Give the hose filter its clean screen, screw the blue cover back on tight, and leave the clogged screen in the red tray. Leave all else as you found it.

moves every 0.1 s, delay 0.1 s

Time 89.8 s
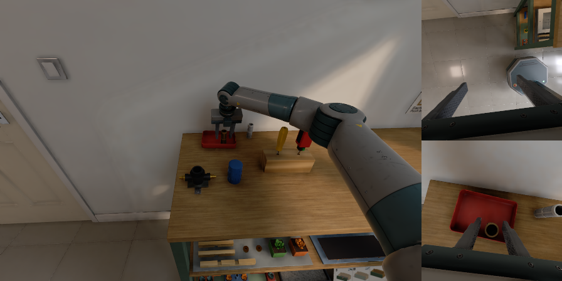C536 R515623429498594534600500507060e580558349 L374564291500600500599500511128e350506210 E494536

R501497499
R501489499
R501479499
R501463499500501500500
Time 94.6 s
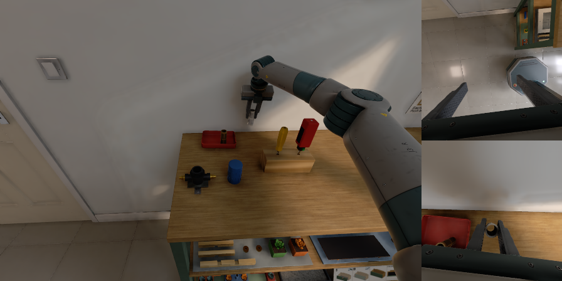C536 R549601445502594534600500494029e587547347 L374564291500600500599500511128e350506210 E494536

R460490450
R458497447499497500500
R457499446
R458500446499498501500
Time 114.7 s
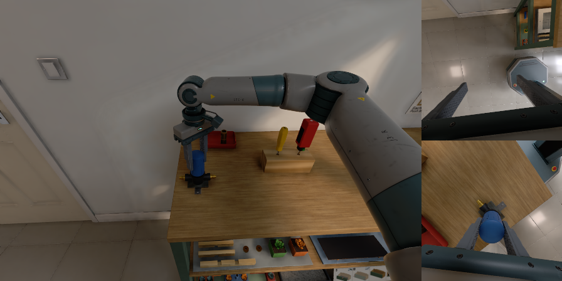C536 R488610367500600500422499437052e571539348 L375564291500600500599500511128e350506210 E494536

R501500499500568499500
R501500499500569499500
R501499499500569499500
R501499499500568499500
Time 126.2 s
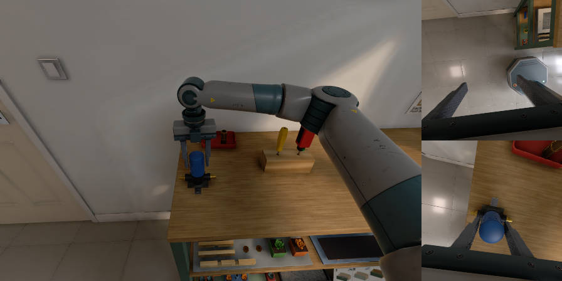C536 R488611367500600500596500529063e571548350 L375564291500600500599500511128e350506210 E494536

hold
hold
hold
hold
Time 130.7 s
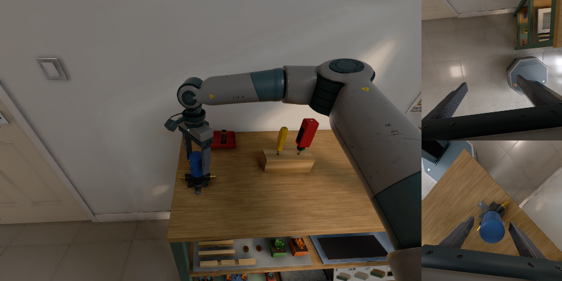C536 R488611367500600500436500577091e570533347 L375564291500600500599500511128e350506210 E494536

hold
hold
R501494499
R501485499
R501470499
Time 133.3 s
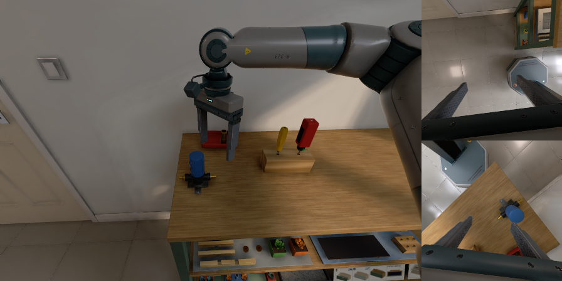C536 R504582354501600500431501572100e587517339 L374564291500600500599500511128e350506210 E494536

hold
hold
hold
hold
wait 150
done
